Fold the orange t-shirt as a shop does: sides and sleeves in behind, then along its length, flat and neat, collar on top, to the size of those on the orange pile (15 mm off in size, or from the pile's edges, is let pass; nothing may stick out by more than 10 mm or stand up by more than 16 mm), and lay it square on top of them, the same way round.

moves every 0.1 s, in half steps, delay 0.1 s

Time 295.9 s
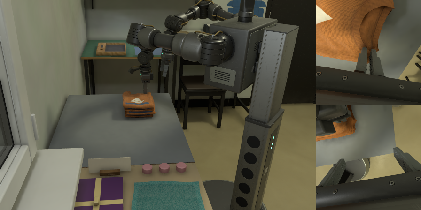C526 R512655669484598493489505599108e570564706 L487679649500600500490500599008e479583594

L502506500
L500506500
L500506500
L500506500
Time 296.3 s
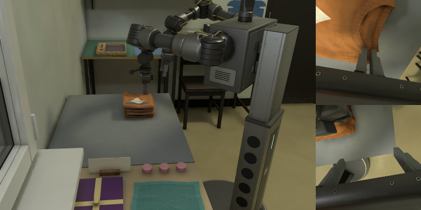C526 R512655669484598493489505599108e570564706 L487681649501600500490500599008e480584594

L500506500
hold
L500504498
hold
L500504500
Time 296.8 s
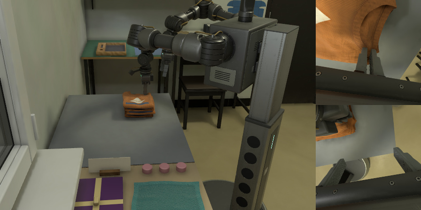C526 R512655669484598493489505599108e570564706 L487681649500600500490500599008e480585594

L500506500
hold
hold
L500504500
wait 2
L500496500
L500488500
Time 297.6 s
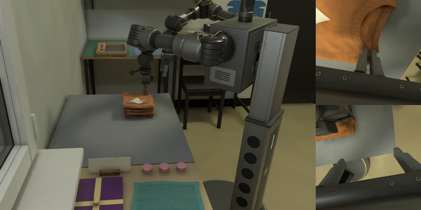C526 R512655669484598493489505599108e570565706 L487681649500600500490500599008e480584594

L500476500
L500464498500500502505
L500454498
L499452494500502500511
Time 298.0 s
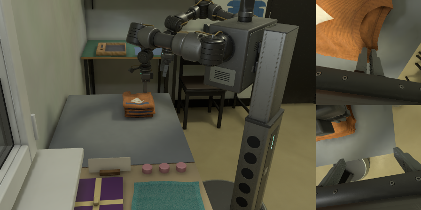C526 R512655669484598493489505599108e570564706 L487676649500600500490500600008e479580593

L496454485
L494460477498500500509
L492466472
L492474472500500500505
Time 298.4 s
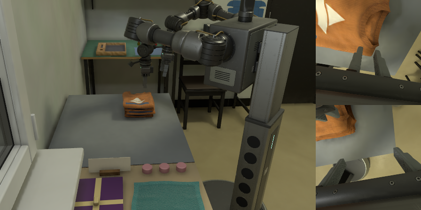C526 R512655669484598493489505599108e570564706 L486667646500600500490500600028e477575590

L492480476e488476476
L495486483e494476485
L498492489
hold
